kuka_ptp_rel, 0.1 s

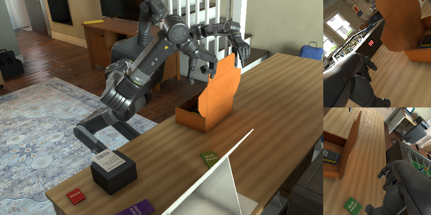R joints 114 55 -52 81 107 -103 -18, 508 -303 318, -1 1 -100, 56 83 1, 44, tips 15 6 120, 15 88 121, 6 43 74, -10 40 66, -21 40 59. L joints 102 82 -73 115 116 -50 -23, 489 263 171, 21 -26 -94, -59 74 -34, 49, tips 15 -3 125, 15 -90 125, 6 -44 74, -10 -40 66, -22 -39 59. Torso joints 140. Base. Camera 860 -1185 728, -45 76 -48, 88 48 -6

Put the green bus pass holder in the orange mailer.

R: PTP_REL {A1 -2.31, A2 2.16, A3 -2.08, A4 1.74, A5 0.11, A6 4.05, A7 -0.31}
R: GRIP(44.3)
L: PTP_REL {A1 0.21, A2 0.04, A3 0.15, A4 0.06, A5 0.03, A6 -0.18, A7 0.15}
L: GRIP(48.7)
SET_torso({t1 -1.1})
